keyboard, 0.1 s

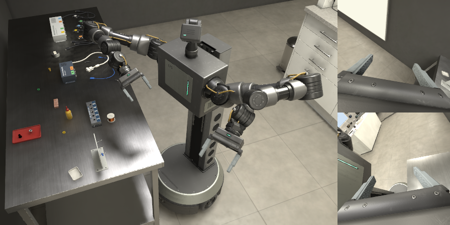R -135 1010 1157, 59 55 -59, -79 27 -55, 105. L 183 918 667, -54 44 -72, -80 2 61, 110. Base. Camera 1291, 1 70 71, 100 -1 0

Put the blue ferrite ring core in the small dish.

R> a7 f7 s12 k2 q1 j5 x40
